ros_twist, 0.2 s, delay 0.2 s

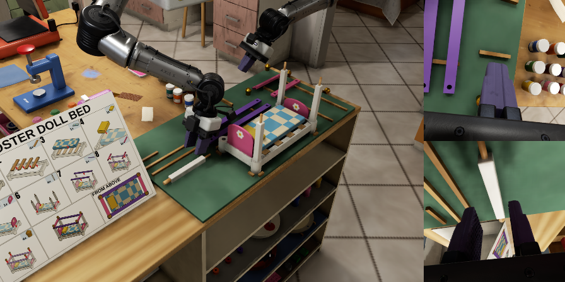R 553 -355 84, 5 -34 -94, 99 14 0, 33. L 374 -36 151, -9 -60 -79, -97 -12 21, 0. Base. Camera 1293 -849 817, -63 46 -63, 59 81 1

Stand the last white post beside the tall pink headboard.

right_twist: {linear: {x: -0.002, y: 0.002, z: -0.089}, angular: {x: 0.00, y: 0.00, z: 0.00}}
right_gripper: {position: 0.033}
left_twist: {linear: {x: 0.000, y: 0.000, z: 0.000}, angular: {x: 0.00, y: 0.00, z: 0.00}}
left_gripper: {position: 0.000}
cmd_vel: {linear: {x: 0.000, y: 0.000}, angular: {z: 0.00}}
